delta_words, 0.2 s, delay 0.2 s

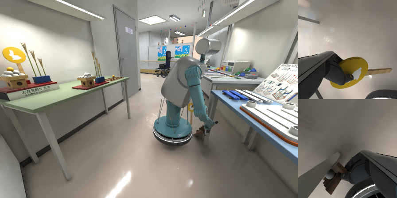R 618 786 997, 13 49 86, 0 87 -49, 7, tips 15 37 124, 20 60 124, 5 60 125. L 617 687 1415, -62 70 -36, -18 -58 -80, 3, tips 14 -36 124, 19 -55 125, 3 -55 126. Base. Camera 1036, -1 37 93, 100 1 0

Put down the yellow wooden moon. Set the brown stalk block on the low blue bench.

R up 1 tipaway 0 close 7t502529486i500485494m500486493 L left 32 down 26 away 45 tipaway 12 cw 12 tipright 7 close 3t503476490i500515494m501507497
